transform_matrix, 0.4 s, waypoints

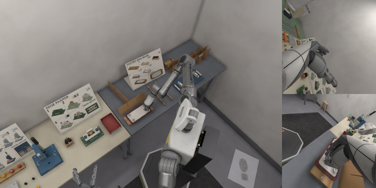R 392 -303 74, 0 0 -100, 30 95 0, 13, tips 16 35 134, 25 63 135, 7 66 135, -11 47 60. L 508 451 488, 57 -81 17, -82 -57 2, 104, tips 9 10 133, 25 -112 135, 7 -113 135, -11 -113 131. Base. Camera 146 596 1735, 19 -51 -84, -91 -41 4
right matrix: -0.954 0.300 0.004 0.392 0.300 0.954 0.000 -0.303 -0.004 0.002 -1.000 0.074; gripper: 0.013; thumb: 0.016 0.035 0.134; index: 0.025 0.063 0.135; middle: 0.007 0.066 0.135; ring: -0.011 0.047 0.060
left matrix: -0.082 -0.821 0.565 0.508 0.154 -0.571 -0.806 0.451 0.985 0.021 0.174 0.488; gripper: 0.104; thumb: 0.009 0.010 0.133; index: 0.025 -0.112 0.135; middle: 0.007 -0.113 0.135; ring: -0.011 -0.113 0.131
base: 0.000 0.000 0.000

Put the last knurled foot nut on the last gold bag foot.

right matrix: -0.956 0.292 0.003 0.391 0.292 0.956 0.000 -0.302 -0.003 0.001 -1.000 0.056; gripper: 0.000; thumb: 0.014 0.043 0.131; index: 0.025 0.059 0.135; middle: 0.007 0.062 0.133; ring: -0.011 0.046 0.061
left matrix: -0.083 -0.821 0.565 0.508 0.154 -0.571 -0.807 0.451 0.985 0.020 0.173 0.488
